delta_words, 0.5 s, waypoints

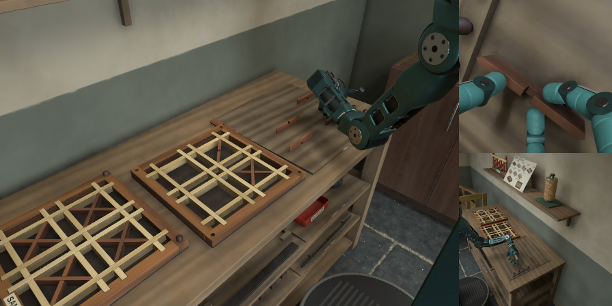R 402 709 1191, 27 93 26, -66 37 -65, 34, tips 0 -41 153, 15 9 152, -15 9 153. Base. Camera 745, 0 60 80, 100 0 0

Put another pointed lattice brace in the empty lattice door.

R right 0 close 21t500500500i490494498m510494497 B500500500
